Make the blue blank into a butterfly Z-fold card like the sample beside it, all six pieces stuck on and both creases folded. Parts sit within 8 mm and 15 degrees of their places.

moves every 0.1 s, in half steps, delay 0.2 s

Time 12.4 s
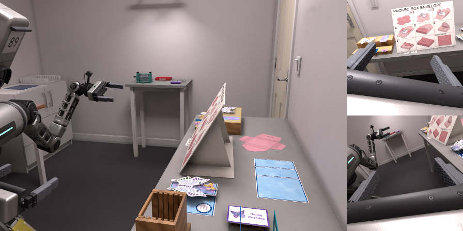C516 R420577393523507597596517476110e366631350 L432570584597507477476533409110e353621558

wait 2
R502498502500498500500
R506498504498494498500
R508496506496492496500
R512496508492490496500e520480476
R516494508490486496500e526472470
R520494510490484496500e532466468
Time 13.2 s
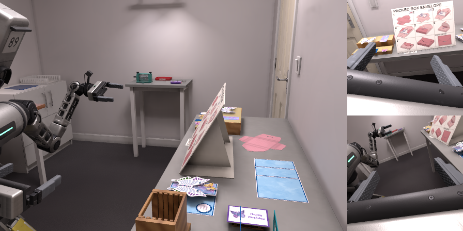C516 R422576394517510598597514481110e369628347 L432570584597507477476534409110e353621558

R522496510488484496500e532462466
R524498508486484496500e535454462
R528498506484484496500e535446460
R534502502482486498500e531438458
R536504497480490500500e527430458
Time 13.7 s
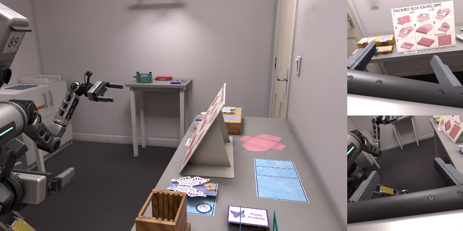C516 R428575397502521598599509496110e379616337 L432570584597507477476533409110e353621558

R538506487478494500500e521424460
R540510475478498500500e509418460
R541512463478502502500e501414462
R541512447478508502500e490416466
R541512431478514502500e480416470
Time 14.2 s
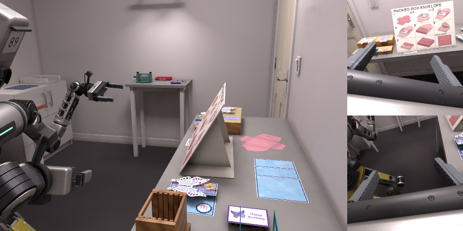C516 R438577393497539592600509500110e383600328 L432570584597507477476534409110e353621558

R535510414478518502500e470418474
R529508400480522502500e460424477
R520506386482526502500e450430479
R508502376486530500500e442438487
R496500368488532498500e436446491
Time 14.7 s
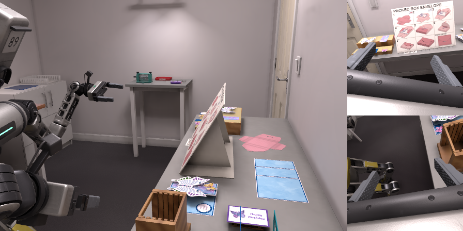C516 R447580370509556582598509483110e377578320 L432570584597507477476533409110e353621558

R482500366490534498500e434454495 Le498500500
R470500370490534498500e434464499
R460498373494534496500e434474503
R452504381496532498500e436482507
R446506393496530498500e444488507
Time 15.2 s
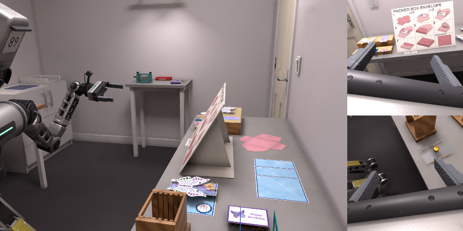C516 R443579335535563570588504453110e360564318 L432570584597507477476534409110e353621558

R445508407498526496500e448494509
R447508423498522496500e454498509
R453508437500520498500e464498507
R461508451500516498500e470500508
R470508466500510498500e482504504
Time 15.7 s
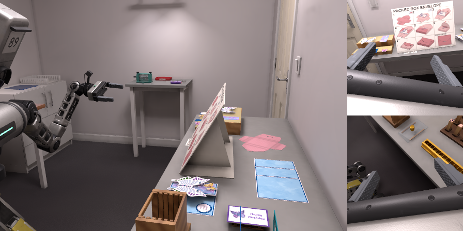C516 R428581307554562557572501430110e343561321 L432570584597507477476534409110e353621558

R482504480500506500500
hold
R498500500
hold
R500500500
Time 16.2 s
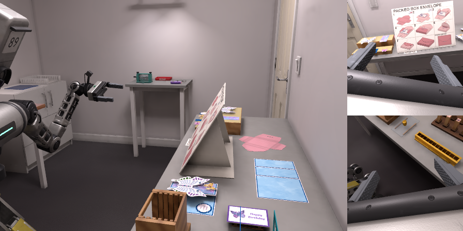C516 R423582302558561554568500427110e340561322 L432570584597507477476533409110e353621558

hold
B501500504
B503500512
B505500523
R502500502 B507500534
R502500502 L498500502 B509500543
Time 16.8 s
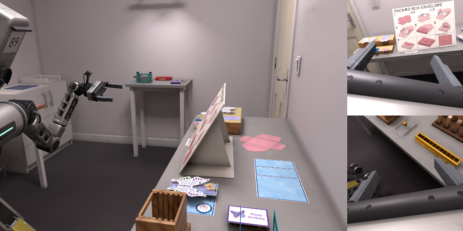C516 R426582303557561555569500428110e343561321 L431570585597507479477534409110e352621558

B511501551
R502500500 B513501559
R502500502 B514501566
L500500500 B515501572
L498500500 B516501576
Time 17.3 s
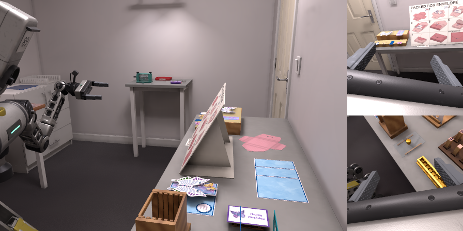C516 R455582320547561564580500441110e370561323 L411570599600507495493534406110e338621558

B517501578
R502500500 B517501579
B517501579
B517501578
B516501575
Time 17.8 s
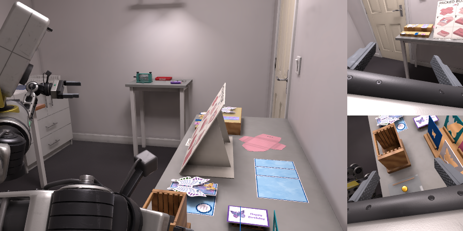C516 R496582358526562574594500466110e413561337 L374570612597507524520534408110e316621553

B515501570
B514501565
B512501558
B511501551
R498500498 L500500500 B509501542
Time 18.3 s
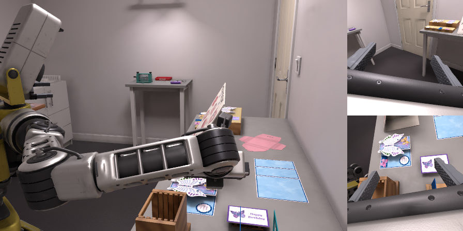C516 R523582404505562579600500493110e450561361 L336570615587507550545534417110e296621541

R498500498 L502500502 B507500532
L502500500 B504500522
R500498496 B502500511
R500500496 L502500500 B503500502
B510500493
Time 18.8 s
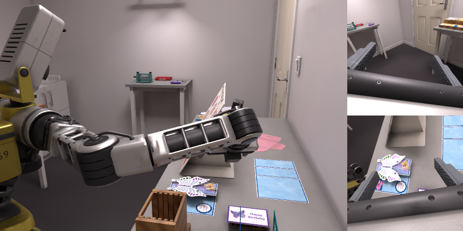C516 R532582430494562578600500508110e465561377 L316570612578507562556534425110e288621534

B521500486
B533499479
B543499474
R502500500 L504500502 B551499469
R500500500 B557498464
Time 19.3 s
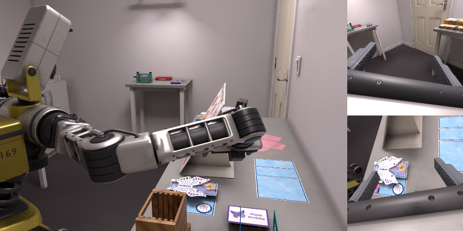C516 R537582431497561579600500504110e469561382 L330570623581507558553533422110e300621549

B562497460
B565497459
B566498459
R500500500 B565498459
B562498460
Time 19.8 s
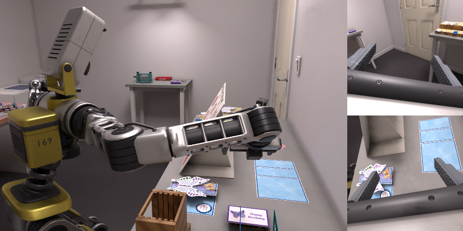C516 R551582433507561579600500491110e476561392 L370570649588507548543534416110e328621577

B557498463
B550498468
B542498473
B532499479
B522500486
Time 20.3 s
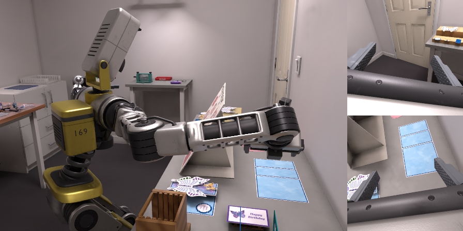C516 R567582432519562576597500476110e488561403 L422570673594507534529533410110e372621610

R500498502 L496500500 B511500493
hold
hold
R498500498 L498500498
hold
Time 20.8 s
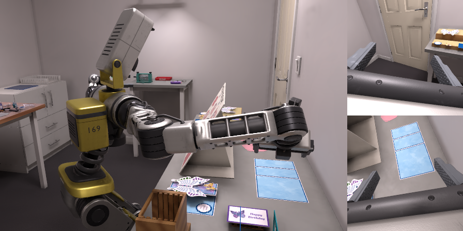C516 R572582431522562576596500472110e490561405 L435570678595507530526534409110e379621615

L500500500
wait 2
R500502500500500500496
R504514502498500500500
R508530506496498502476
R512558510492496502500
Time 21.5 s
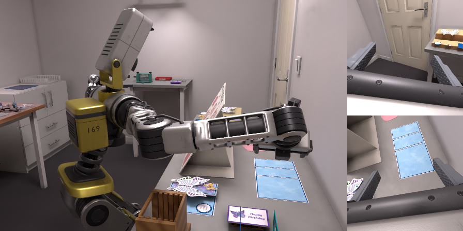C516 R571583431522562576596500472106e490561405 L434570678595507530526533410110e379621614

R516582512490496502473
R518596516488496504500
R520600516486496504495
R522598514486496502500
R520590514488496502500
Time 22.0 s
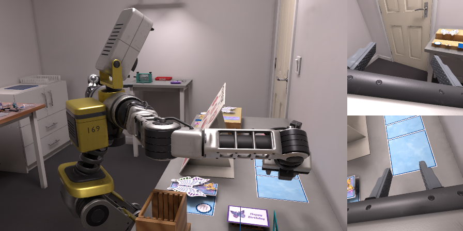C516 R575602434518568571597500475050e493563406 L434570678595507530526534410110e379621615

R516566512492498502500
R510542508494500502500
R504526502
R502520500
R500514500
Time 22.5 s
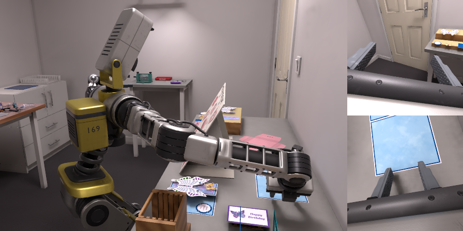C516 R579621438515574565597500478050e501565409 L434570678595507530526534410110e379621615

R500510502
R502506506
R504506514
R508506530502498500500
R511506550
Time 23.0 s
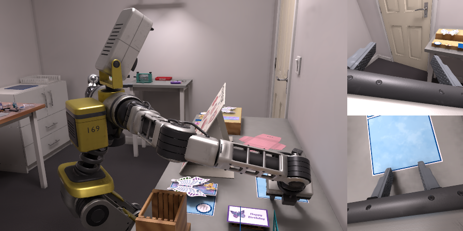C516 R580623437515574565597500477051e501565409 L434570678595507530526534410110e379621614

R513506562504500498500
R513508562504500498500
R515508566506500498500
R515508568
R513508560504500500500
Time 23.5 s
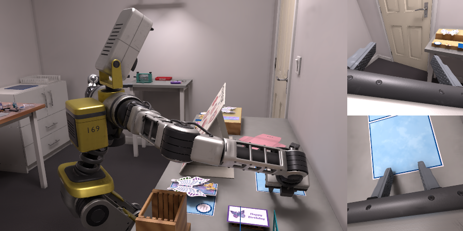C516 R582622450515572568598500478050e504566410 L434570678595507530526533410110e379621614

R511508550
R507508536502500498500
R504508524
hold
R500508504
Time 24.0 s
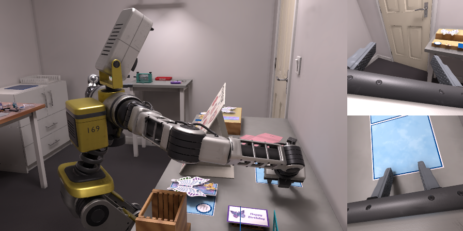C516 R585622463516570570598500478050e507568412 L434570678595507530526533410110e379621614

R500508500
hold
R500506498498500500506
R500498498
R498488494500500500527
R494486488512500498500
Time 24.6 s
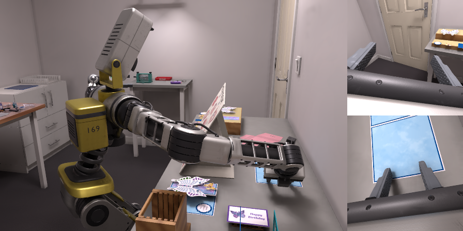C516 R585622464516570570598500478056e508568412 L434570678595507530526533410110e379621614

R488494482522502494509
R490504482524502494500
R492510488522500494500
R496516494
R498518498
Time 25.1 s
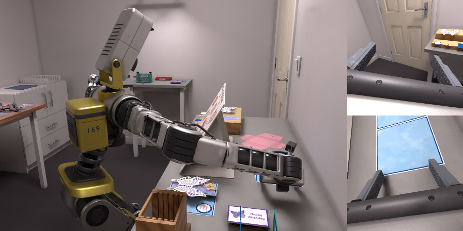C516 R583621460519558579597500477090e505567410 L434570678595507530526534410110e379621615

R500514504
R502516512498500500500
R506514526
R509514542
R513514560
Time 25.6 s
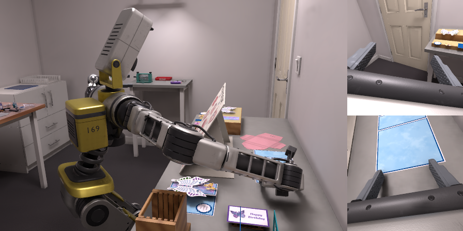C516 R583622460519554582597500477090e505568410 L434570678595507530526534410110e379621614

R515514572 L502502502
R502502500500500500500 L502500500
hold
R502502500500502500500 L504500500
hold
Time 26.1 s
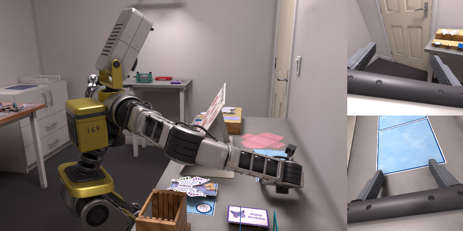C516 R584622463518554582598501478090e506568411 L434570678595507530526533410110e379621614

L502500500
R500502500498500500500
R500504500494500502500
R502504502492500502500
R502504506
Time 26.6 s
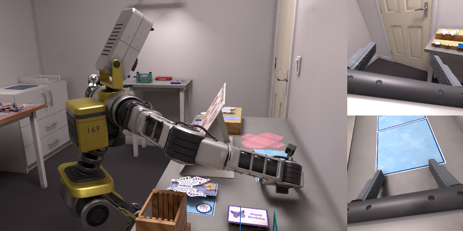C516 R584622463519555581597500477090e506568411 L434570678595507530526534410110e379621615

R502504512498498500500
R504504516
R504504518
R504504522 L498500502
R504504518 L498500500
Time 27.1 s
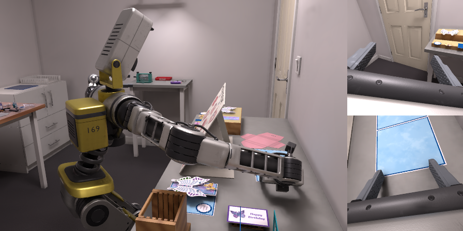C516 R585622465518558580598500478090e507568411 L434570678595507530526534410110e379621614

R504504514 L502500500
R504504512
R504504512 L502500500
R504504514
R502506514
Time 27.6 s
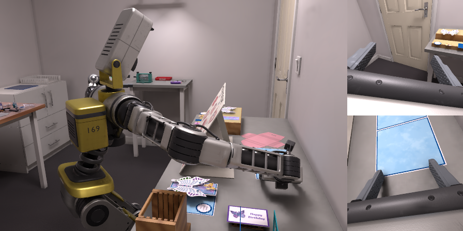C516 R585622468518557580598500478090e508568412 L434570678595507530526533410110e379621615

R502504514
R502504514
R504504514
R504504512
R504504514
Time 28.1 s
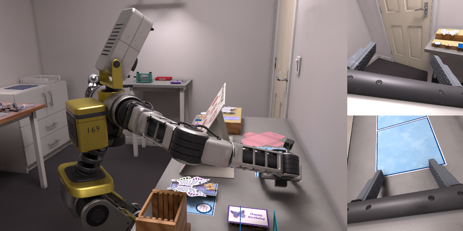C516 R586622471518557580598500478090e509569412 L434570678595507530526534410110e379621615

R502504512
hold
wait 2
R502504504
R502504506
R504504514
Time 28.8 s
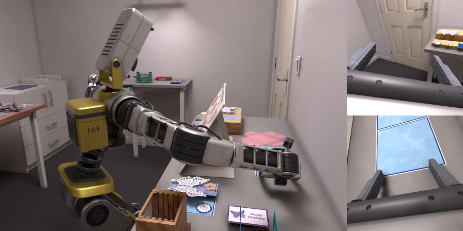C516 R586622473518557580598500478090e510569413 L434570678595507530526533410110e379621615

R504504522
R506504530
R508506532
R508504534
R508504534
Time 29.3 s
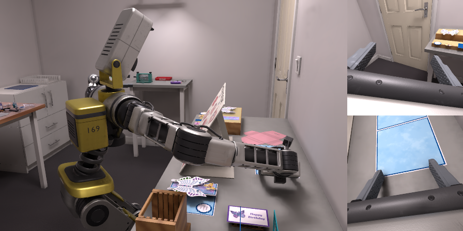C516 R587622477518557580598500478090e511570414 L434570678595507530526534410110e379621615

R508504534
R509506538
R509506536
R507504536
R507504536
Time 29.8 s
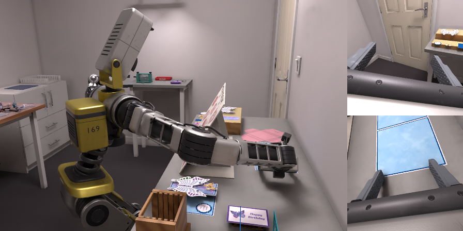C516 R589622486518558580598500478090e515571416 L434570678595507530526533410110e379621615

R507504536
R510504534
R508504534
R508504534
R508504532
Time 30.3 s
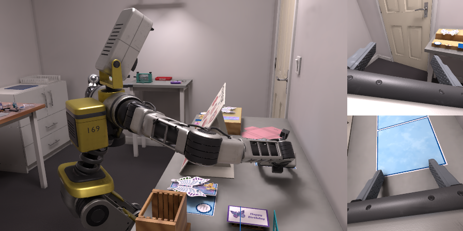C516 R591622494518558580598500478090e519573420 L434570678595507530526533410110e379621615

R510504534
R510504534
R508504532
R506504524
R504504516
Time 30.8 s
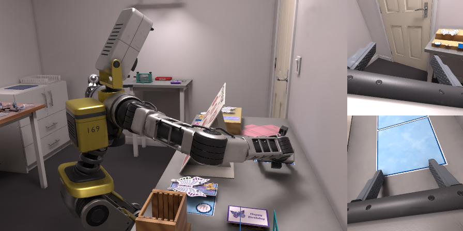C516 R593622503518558580598500478090e523575423 L434570678595507530526534410110e379621614

R504504512
R502504506
hold
hold
R502504504
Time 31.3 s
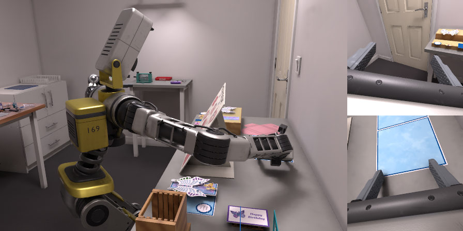C516 R594622507518558580598500478090e525576425 L434570678595507530526534410110e379621615

R504504506
R506504514
R508504522502500500500
R508504528
R508504532
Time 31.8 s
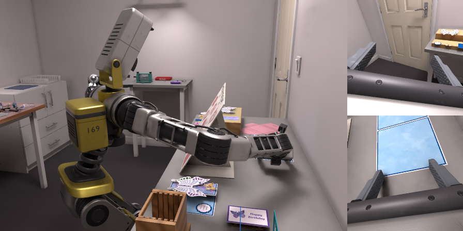C516 R595622509518557580598500478090e526576426 L434570678595507530526534410110e379621615

R507504536502500500500
R509504536
R509504536502500498500
R507504538
R508504534
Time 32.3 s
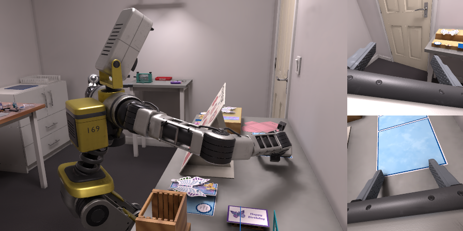C516 R597622518518556581598500478090e529578431 L434570678595507530526534410110e379621615

R509506536e516500524
R509506536e516498524
R509506538500502500500
R509506540
R509504536
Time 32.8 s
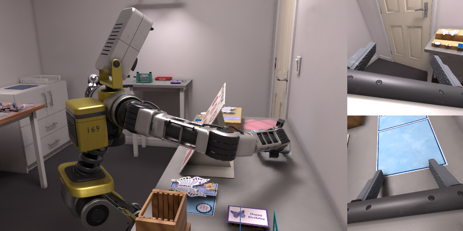C516 R599622527518555582598500479090e533578437 L434570678595507530526534410110e379621614

R507504536500500500500
R507504538
R509504536
R510506534
R508504530
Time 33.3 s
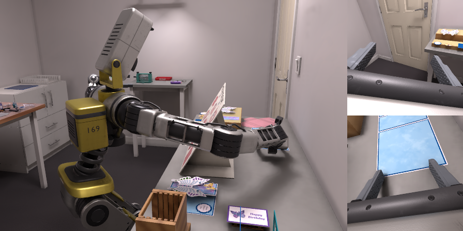C516 R601622537518555582598500478090e537580444 L434570678595507530526534410110e379621614

R506504526
R504504520
R504506512
hold
hold
